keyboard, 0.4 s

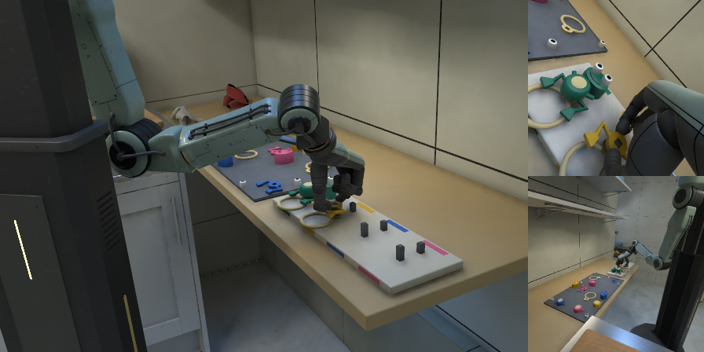R 110 455 976, -1 100 -4, 68 4 73, 14, tips 23 33 129, 23 78 131, 8 54 76, -13 52 68. Base. Camera 493, -3 36 93, 100 8 0

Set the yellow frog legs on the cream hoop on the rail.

> f11 s1 x14
